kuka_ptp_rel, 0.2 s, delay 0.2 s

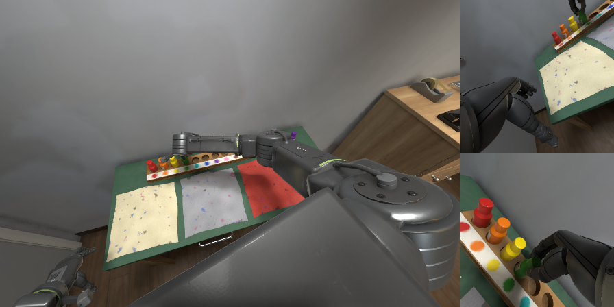R joints 51 18 -76 75 21 -63 66, 590 -43 882, -1 0 -100, 100 0 -1, 16, tips 11 23 105, 20 50 106, 5 52 105, -9 36 47, -18 35 43. L joints -47 44 13 142 21 -58 31, 299 302 937, 0 0 -100, -100 0 0, 81, tips 13 10 103, 18 -89 104, 3 -90 105, -11 -90 102, -24 -88 86. Torso joints 841. Base. Head -28 55. Camera 116 -33 1500, 51 -27 -82, -47 -88 0

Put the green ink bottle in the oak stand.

R: GRIP(21.0)
R: SET_thumb({thumb_x -0.2, thumb_y -1.9, thumb_z 0.1})
R: SET_index({index_x 0.1, index_y 2.0, index_z 0.1})
R: SET_middle({middle_x 0.0, middle_y 2.3, middle_z 0.0})
